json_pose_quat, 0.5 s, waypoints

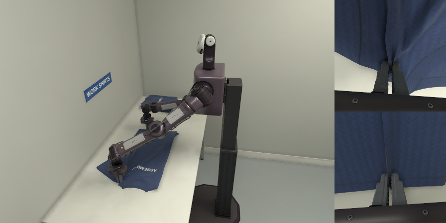R 570 -241 815, 0 0 -100, 100 0 0, 4. L 569 382 814, 0 0 -100, -100 0 0, 5. Base. Camera -31 1402 1909, 22 -86 -47, -97 -23 -4
{"right": {"position": [0.570, -0.241, 0.815], "rotation": [0.003, 0.707, 0.707, 0.000], "gripper": 0.004}, "left": {"position": [0.569, 0.382, 0.814], "rotation": [0.000, 0.707, -0.707, 0.002], "gripper": 0.005}, "base": [0.000, 0.000, 0.000]}

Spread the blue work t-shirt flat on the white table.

{"right": {"position": [0.563, -0.242, 0.824], "rotation": [0.001, 0.706, 0.708, 0.002], "gripper": 0.000}, "left": {"position": [0.563, 0.383, 0.823], "rotation": [0.000, 0.709, -0.706, 0.002], "gripper": 0.000}}
